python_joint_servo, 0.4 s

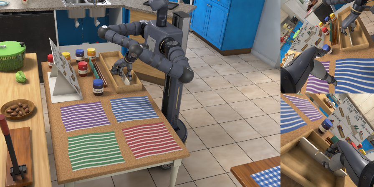R joints 92 -2 -99 128 52 -111 124, 342 64 65, 12 -4 -99, 99 3 12, 24, tips 16 27 124, 21 66 125, 3 66 125, -12 66 121, -27 69 109. L joints 82 75 -57 104 117 -85 -37, 450 320 213, 0 0 -100, -35 94 0, 96, tips 15 12 123, 21 -106 124, 4 -106 125, -13 -107 122, -28 -104 102. Torso joints 582. Base. Camera 1034 1752 1035, -37 -77 -52, -91 41 5
right.servo_j([1.603, -0.040, -1.720, 2.238, 0.911, -1.940, 2.164])
right.gripper.move(0.024)
right.move_thumb(0.016, 0.027, 0.124)
right.move_index(0.021, 0.066, 0.125)
right.move_middle(0.003, 0.066, 0.125)
right.move_ring(-0.012, 0.066, 0.121)
right.move_little(-0.027, 0.069, 0.109)
left.servo_j([1.422, 1.314, -0.997, 1.807, 2.046, -1.490, -0.646])
left.gripper.move(0.096)
left.move_thumb(0.015, 0.012, 0.123)
left.move_index(0.021, -0.106, 0.124)
left.move_middle(0.004, -0.106, 0.125)
left.move_ring(-0.013, -0.107, 0.122)
left.move_little(-0.028, -0.104, 0.102)
torso.move(0.582)
base.move(0.000, 0.000, 0.000)

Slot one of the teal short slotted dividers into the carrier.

right.servo_j([1.689, -0.024, -1.638, 2.247, 1.019, -1.939, 2.144])
right.move_thumb(0.015, 0.027, 0.124)
right.move_index(0.021, 0.067, 0.126)
right.move_ring(-0.012, 0.067, 0.121)
left.servo_j([1.428, 1.311, -0.995, 1.804, 2.048, -1.496, -0.643])
torso.move(0.579)
